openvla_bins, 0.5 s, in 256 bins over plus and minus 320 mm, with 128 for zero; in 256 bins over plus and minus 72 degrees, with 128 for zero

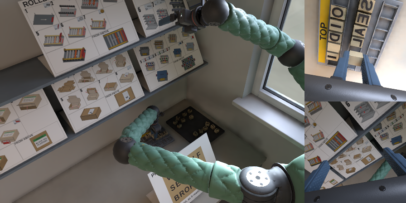R 83 -293 1058, -59 -1 81, 81 3 59, 110. L 12 221 1803, 5 74 67, 55 54 -64, 25. Base. Camera 1442, -5 -74 -67

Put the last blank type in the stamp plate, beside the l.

128 128 128 128 128 128 255 129 136 136 128 128 128 0 128 128 128
